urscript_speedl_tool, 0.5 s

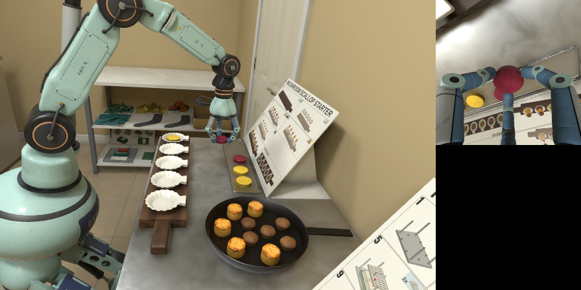R 37 394 924, 1 100 0, 78 -1 63, 44, tips 0 -29 146, 26 15 146, -26 15 146. Base. Camera 466, 3 42 91, 100 -7 0

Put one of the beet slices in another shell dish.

speedl(in_tool([0.059, -0.205, -0.013, 0.01, -0.01, 0.49]), a=5)
rq_move(203)
set_thumb([0.000, 0.000, 0.000])
set_index([0.000, 0.000, 0.000])
set_middle([0.000, 0.000, 0.000])
set_base([0.000, 0.000, 0.000])
